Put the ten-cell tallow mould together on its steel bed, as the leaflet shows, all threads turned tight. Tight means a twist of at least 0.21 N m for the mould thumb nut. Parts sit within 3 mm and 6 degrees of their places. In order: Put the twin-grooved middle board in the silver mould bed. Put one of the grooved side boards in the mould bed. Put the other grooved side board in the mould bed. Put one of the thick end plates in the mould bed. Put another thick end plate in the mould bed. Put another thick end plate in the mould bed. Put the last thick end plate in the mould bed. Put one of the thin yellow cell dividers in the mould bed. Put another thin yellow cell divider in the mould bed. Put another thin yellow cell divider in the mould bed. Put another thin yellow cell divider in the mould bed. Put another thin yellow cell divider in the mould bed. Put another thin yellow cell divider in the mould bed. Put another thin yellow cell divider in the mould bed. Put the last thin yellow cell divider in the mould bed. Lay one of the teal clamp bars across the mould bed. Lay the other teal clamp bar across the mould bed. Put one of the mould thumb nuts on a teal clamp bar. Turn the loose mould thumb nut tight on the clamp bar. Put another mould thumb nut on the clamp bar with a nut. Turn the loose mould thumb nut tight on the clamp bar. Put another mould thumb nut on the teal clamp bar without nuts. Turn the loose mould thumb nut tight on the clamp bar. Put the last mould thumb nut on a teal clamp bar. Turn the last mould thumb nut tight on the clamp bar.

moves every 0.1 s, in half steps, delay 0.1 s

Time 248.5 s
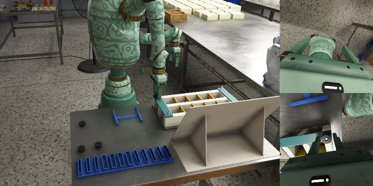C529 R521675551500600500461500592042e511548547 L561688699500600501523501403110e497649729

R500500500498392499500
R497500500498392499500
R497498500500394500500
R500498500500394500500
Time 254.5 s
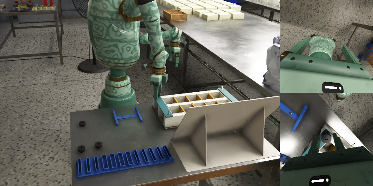C529 R522675551500600500528500596042e504550545 L561688699500600501523501403110e497650729

R499498502498396499500
R499500502498396499500
R498500499500396500500
R500498500500398500500
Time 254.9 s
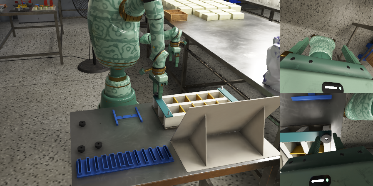C529 R522675552500600500450500586042e510548547 L561688699500600501523501403110e497650729

R499498502500398500500
R499500502500396500500
R500500500498396499500
R500498500500398497500
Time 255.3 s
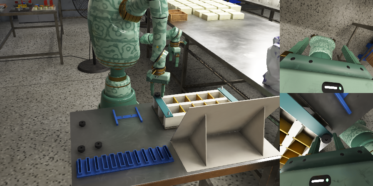C529 R521675552500600500403500523042e517548550 L561688699500600501523501403110e497649729

R500498500501398498500
R497500500500398500500
R498500499500396500500
R500498500500396500500
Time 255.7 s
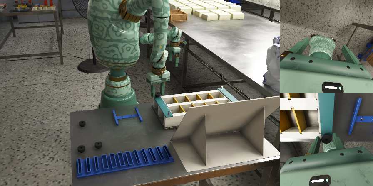C529 R521675552500600500416500446042e519547551 L561688699500600501523501403110e497649729

R500498500500398500500
R499500502501402498500
R497500500501420498500
R498500499498446499479
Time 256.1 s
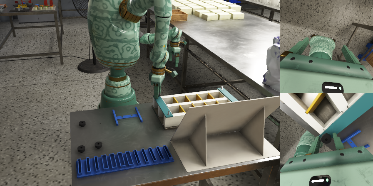C529 R522675552500600501479501402042e521547552 L561689699500600501523501403110e497649729

R500498500498492499500
R500498500500538500500
R500498500500574500500
R500498500500596500500
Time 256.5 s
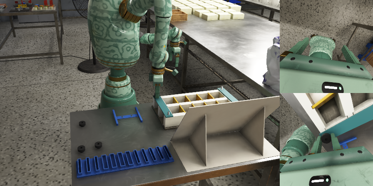C529 R521675552500600500489500401030e522548552 L561689699500600501523501403110e497650729

R501498498500604500500
R501498498500604500500
R501498498500604500500
R501498498500604500500
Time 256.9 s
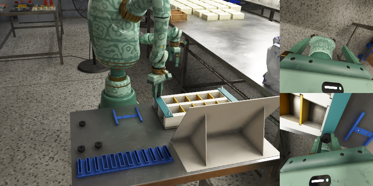C529 R521675552500600500423500436030e519548551 L561688699500600501523501403110e497650729

R501498498502604501500
R501498498502604501500
R500498497499606502500
R500498497499606502500
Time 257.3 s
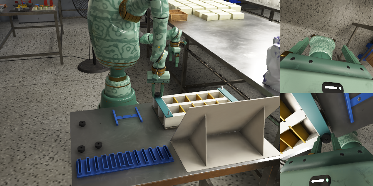C529 R521675552500600501401500511030e517548550 L561689699500600501523501403110e497649729

R500498497499604502500e475502489
R500498497499604502500
R500498497500604500500
R501498498500600500500
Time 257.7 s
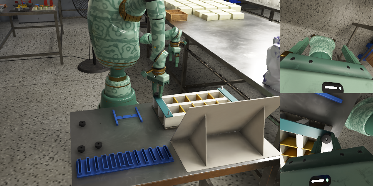C529 R521675552500600500439500579030e511548547 L561688699500600501523501403110e497649729

R501498498500576500490
R501498498500550500500
R500500500500478500500
hold
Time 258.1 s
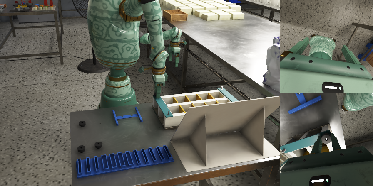C529 R521675552500600500491500600029e506550545 L561688699500600501523501403110e497649729

hold
hold
hold
R500500500500508500500
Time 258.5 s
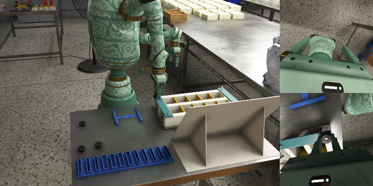C529 R521675552500600500476500597029e508549546 L561688699500600501523501403110e497649729

R500500500500518500500
R500500500500524500500
R500500500500524500500
R500500500500516500500
